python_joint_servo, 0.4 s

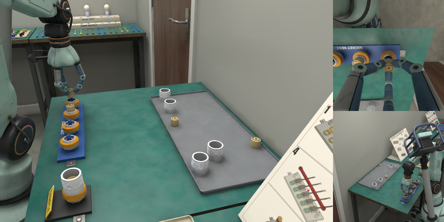R joints -67 -25 130 -14 68 11, 145 210 85, 1 3 -100, 50 87 4, 18, tips 0 -16 146, 15 9 146, -16 9 146. Torso joints 23. Base. Camera 237 -691 444, 23 86 -46, 97 -26 0
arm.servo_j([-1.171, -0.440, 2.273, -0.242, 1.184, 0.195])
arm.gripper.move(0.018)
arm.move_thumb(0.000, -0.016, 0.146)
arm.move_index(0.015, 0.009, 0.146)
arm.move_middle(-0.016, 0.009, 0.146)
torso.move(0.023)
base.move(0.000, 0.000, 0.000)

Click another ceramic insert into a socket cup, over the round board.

arm.servo_j([-1.155, -0.427, 2.309, -0.246, 1.133, 0.192])
arm.gripper.move(0.003)
arm.move_thumb(0.000, -0.002, 0.139)
arm.move_index(-0.005, -0.002, 0.134)
arm.move_middle(0.005, -0.001, 0.134)
